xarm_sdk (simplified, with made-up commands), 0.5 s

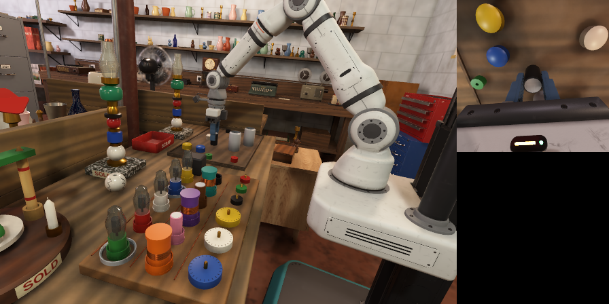R 591 -85 59, -1 0 -100, 18 -98 0, 29. Camera 167 747 340, 37 -86 -35, -90 -42 9
arm.set_servo_cartesian([591.5, -84.5, 59.2, -179.8, 0.3, 10.5])
arm.set_gripper_position(222)

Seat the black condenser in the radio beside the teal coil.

arm.set_servo_cartesian([542.7, 4.3, 98.4, -179.8, 0.3, 10.6])
arm.set_gripper_position(179)
